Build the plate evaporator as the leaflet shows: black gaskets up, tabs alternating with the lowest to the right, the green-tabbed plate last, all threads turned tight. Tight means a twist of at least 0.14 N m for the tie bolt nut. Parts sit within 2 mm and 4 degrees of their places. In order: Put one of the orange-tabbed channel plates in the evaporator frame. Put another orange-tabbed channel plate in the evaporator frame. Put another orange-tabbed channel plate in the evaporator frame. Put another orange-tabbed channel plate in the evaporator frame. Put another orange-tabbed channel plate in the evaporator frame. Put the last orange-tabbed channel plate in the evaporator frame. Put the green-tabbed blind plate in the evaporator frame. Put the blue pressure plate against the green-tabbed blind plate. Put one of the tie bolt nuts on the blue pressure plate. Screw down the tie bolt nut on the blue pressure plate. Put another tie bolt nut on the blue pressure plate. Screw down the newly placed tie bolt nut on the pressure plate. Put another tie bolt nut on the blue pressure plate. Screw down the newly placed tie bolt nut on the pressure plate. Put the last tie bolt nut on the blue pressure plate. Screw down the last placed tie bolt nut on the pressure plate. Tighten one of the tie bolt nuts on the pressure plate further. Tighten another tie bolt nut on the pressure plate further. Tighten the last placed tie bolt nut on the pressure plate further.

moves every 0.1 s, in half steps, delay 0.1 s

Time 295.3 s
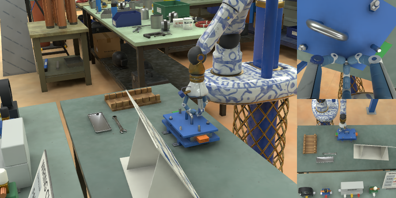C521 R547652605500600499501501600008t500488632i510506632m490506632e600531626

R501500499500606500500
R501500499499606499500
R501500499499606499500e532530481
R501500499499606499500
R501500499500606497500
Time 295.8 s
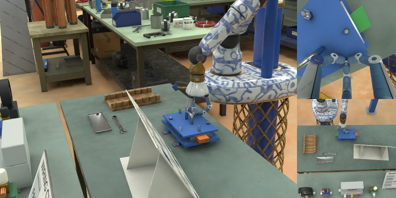C521 R547652605499600500584501555008t500488632i510506632m490506632e609538621

R500500500500608497500e529534481
R501500499499606499500
R501500499499608499500
R500500500500606497500e523534484
R500500500500606497500
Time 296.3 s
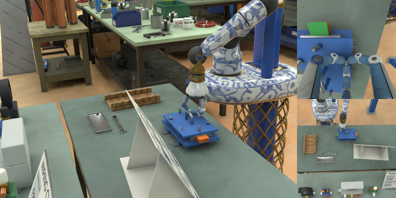C521 R547652604500600500595500469008t500488632i510506632m490506632e614544617

R501500501499606499500
R501500501499608499500
R503500500500608497500e519532488
R503500500500604497500
R501500501500584500500
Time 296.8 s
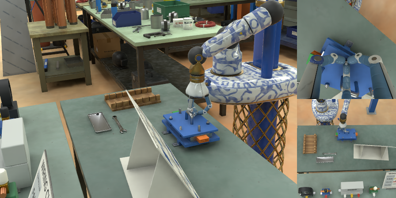C521 R547652604500600500519500402008t500488632i510505632m490506633e620554614

R501500501500566500500
R501500501499556499500
R501500501500552497500e504514493
R501500501501532499500
R503502500500512500500
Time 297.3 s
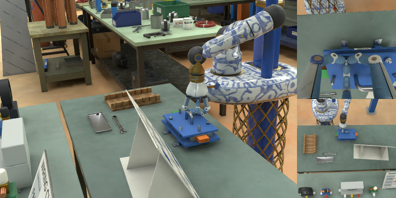C521 R547652604500600501472501404008t500488632i510505632m490506633e621557613

hold
hold
R501500501500506500500
R501502501500512500500
R503502500500514500500
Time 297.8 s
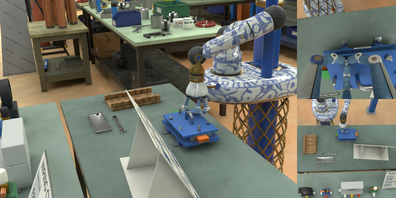C521 R547652604500600500466500406008t500488632i511505632m490507633e622557612

R503502500500514500500
Rm518487482
hold
hold
R500500500
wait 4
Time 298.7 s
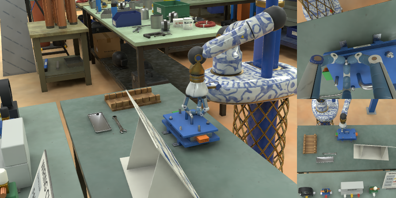C521 R547652604500600500461500408008t500488632i511505632m490507633e622558612

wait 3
Rt500510493i485493489m513490488
Rt500503498i495498497m504497497
Rt500499500i501500500m499500500
Rt500498500i501501500m499501500
Rt500498500i502501500m498501500
Rt500497500i502501500m498501500
Rt500497500i503502500m497502500
Rm497502500
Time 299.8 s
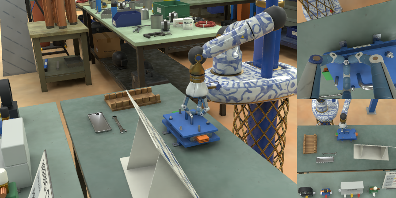C521 R547652604500600500460500408013t500485632i512506633m488508633e622558612

Rm498501500
hold
R500496500
R501486501
R501474501
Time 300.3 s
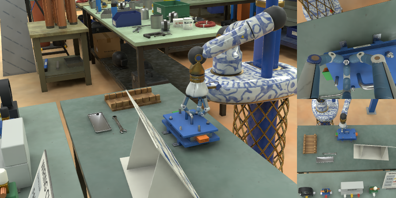C521 R547652604500600500460500408018t500483632i515507633m486509633e622557612

R501468501i500501500
R501470501
R500482500
hold
hold
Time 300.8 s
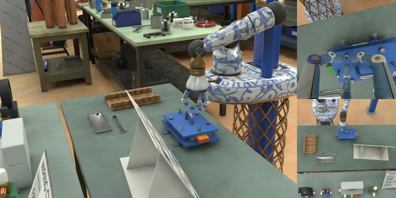C521 R548645604500600500460500408018t500483632i515508633m486509633e623554615

hold
R497478503500498500500
R487460507500494500500
R454468519500476500500
R421490531500460500500
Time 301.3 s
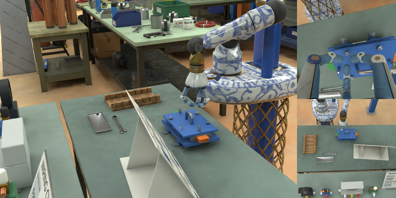C521 R546641605500600500462500407018t500483633i515508633m486509633e622551616

R400506537503450500500m499499500e403496477
R393512541501446501500e394502479
R393514544501444501500
R391514546500444503500
R392514543500444503500
